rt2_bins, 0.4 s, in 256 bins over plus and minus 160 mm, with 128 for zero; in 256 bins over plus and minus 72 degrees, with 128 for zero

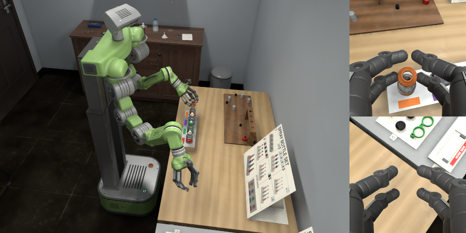R 487 -613 200, 36 -45 -82, -78 -63 1, 25, tips 18 -20 147, 18 20 147, -18 21 147, -18 -21 146. L 467 65 155, 75 -17 -64, -20 -98 2, 4, tips 18 12 143, 18 -8 142, -18 -20 146, -18 20 146. Base. Camera 503 -1387 1254, -8 76 -65, 99 13 2

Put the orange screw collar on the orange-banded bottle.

0 128 128 128 128 128 128 205 128 128 128 128 128 128 128 128 128 128 128 128 128 128 122 128 128 128 248 128 128 128 128 128 128 128 128 128 128 128 128 128 128 128
